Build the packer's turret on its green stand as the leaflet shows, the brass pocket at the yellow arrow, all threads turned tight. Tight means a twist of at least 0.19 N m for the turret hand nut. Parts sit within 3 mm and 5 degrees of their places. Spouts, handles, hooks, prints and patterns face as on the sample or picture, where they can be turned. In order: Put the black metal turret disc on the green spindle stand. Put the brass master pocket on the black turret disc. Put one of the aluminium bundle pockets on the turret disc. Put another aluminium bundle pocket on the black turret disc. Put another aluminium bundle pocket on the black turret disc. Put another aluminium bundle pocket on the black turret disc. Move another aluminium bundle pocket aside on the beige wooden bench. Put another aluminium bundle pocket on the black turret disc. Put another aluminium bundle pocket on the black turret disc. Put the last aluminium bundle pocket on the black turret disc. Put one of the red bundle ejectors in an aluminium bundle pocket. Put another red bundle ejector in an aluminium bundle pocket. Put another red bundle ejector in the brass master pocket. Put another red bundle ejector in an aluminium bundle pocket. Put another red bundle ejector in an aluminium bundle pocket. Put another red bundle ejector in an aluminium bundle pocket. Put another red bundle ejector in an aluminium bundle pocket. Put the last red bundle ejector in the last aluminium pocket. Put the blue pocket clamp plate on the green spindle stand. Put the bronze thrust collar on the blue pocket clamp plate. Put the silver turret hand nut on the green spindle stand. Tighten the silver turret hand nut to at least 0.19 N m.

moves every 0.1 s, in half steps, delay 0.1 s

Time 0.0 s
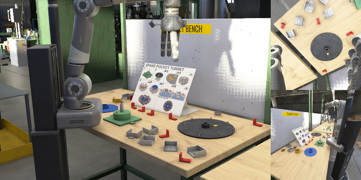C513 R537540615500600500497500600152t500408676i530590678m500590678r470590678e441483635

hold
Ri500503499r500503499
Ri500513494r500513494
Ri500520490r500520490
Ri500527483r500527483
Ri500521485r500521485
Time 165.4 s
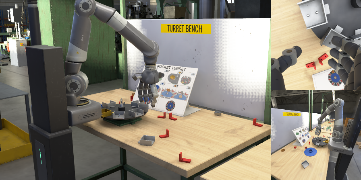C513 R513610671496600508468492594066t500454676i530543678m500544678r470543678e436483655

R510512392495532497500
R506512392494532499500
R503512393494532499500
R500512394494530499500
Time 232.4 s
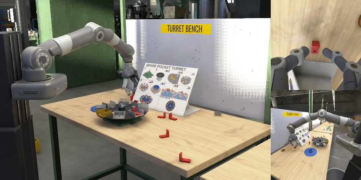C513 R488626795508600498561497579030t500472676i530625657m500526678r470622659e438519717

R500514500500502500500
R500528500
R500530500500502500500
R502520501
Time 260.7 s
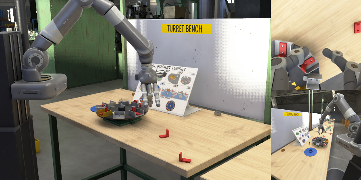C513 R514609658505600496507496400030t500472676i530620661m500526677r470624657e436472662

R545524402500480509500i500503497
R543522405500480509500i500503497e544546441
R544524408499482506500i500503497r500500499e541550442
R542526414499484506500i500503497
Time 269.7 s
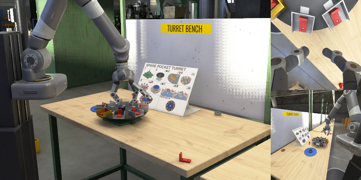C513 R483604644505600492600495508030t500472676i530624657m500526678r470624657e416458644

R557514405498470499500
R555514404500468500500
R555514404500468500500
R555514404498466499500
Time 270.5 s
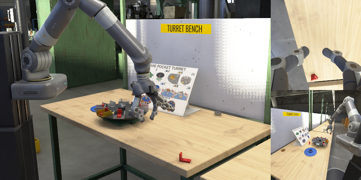C513 R508611602507600496584497554030t500472676i530624657m500526678r470625657e430474617

R556514407498466499500
R557514405499466497500
R557514405501468498500
R555514404500470500500
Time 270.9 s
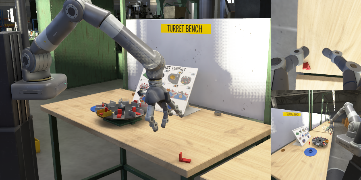C513 R520614581507600498567496574030t500472676i530624657m500526678r470625657e435487604

R556516407498472499500
R553518413498476499500
R547520421498478499500
R538528436498482499500
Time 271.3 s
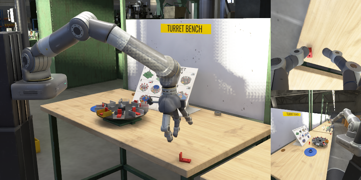C513 R532618562507600500551497586030t500472676i530624657m500526678r470625657e442505594

R528534456499488497500
R518532477497494496500
R509524491
R504514497498500499500
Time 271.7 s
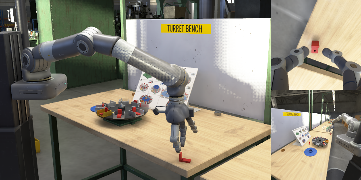C513 R537625553507600500543496590030t500472676i530624657m500526678r470625657e447521592

hold
hold
hold
R499514502
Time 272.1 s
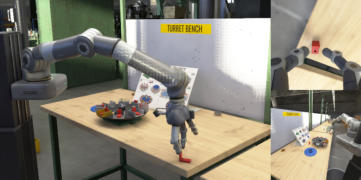C513 R537626553508600500544497590030t500472676i530624657m500526678r470625657e448523592

R500528500
R500530500
R502520501
R499510502
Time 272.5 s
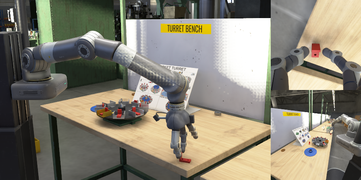C513 R537631553508600500544497590030t500472676i530624657m500526678r470625657e448526591

hold
hold
Rt500503500m500495500
Rt500504500
Rm500495500
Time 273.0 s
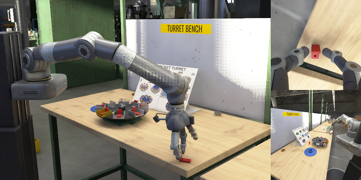C513 R537632553508600500544497590029t500473675i530624657m500525678r470625657e448526591

Rt500504501m500494500
Rt500504501m500495500
Rt500501500m500499500
Rt500506498i500499501m500490496r500497502
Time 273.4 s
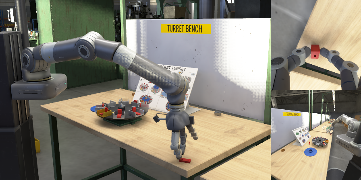C513 R537631553508600500544497590019t500477677i530624657m500519679r470625657e448526591

Rt500512495i500495504m500480491r500493506
R500498500t500517493i500492507m500473488r500493506
R499486497i500493506m500475488r500492506
R498470499t500517493i500492506m500474488r500492506
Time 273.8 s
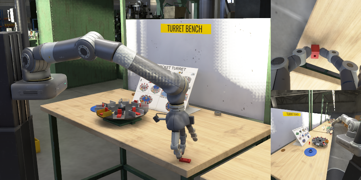C513 R537631553508600500544497590016t500478675i530619662m500517678r470618662e448526591

R497450505500498500500i500491506r500492506
R495434515500494500500i500493505r500492505
R485430540500486500500i500492505r500492505
R475438566500480500500i500492505r500492505e465412508
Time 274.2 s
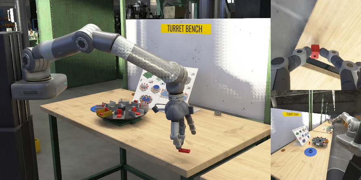C513 R536620555508600500540497591016t500478675i530610669m500517678r470608670e446518592

R466458588500476500500i500495503r500492505
R463478600502472501500i500496502r500493504
R462490602502470501500
R463490600502468501500i500497501
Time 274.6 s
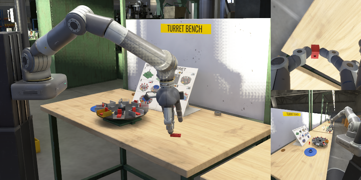C513 R529612575508600501521497598016t500478675i530602673m500517678r470599675e439499595

R462490602502466501500i500497501
R461490603501466503500i500496502m500475489r500499500
R461490603501464503500i500496502
R463490600502464501500
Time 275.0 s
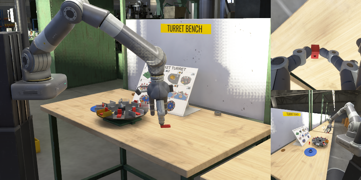C513 R520610598507600503496497600016t500478675i530598675m500517678r470597676e434488600

R464490598502464501500i500497501r500497501
R465490596502462501500
R465490596502462501500
R465490594502464501500
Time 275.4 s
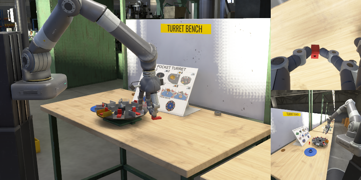C513 R512608619506600505468497595016t500478675i530594676m500517678r470595676e430480606

R465490594502464501500
R465490594502462501500
R465490594500462500500e496486518
R465490594500464500500
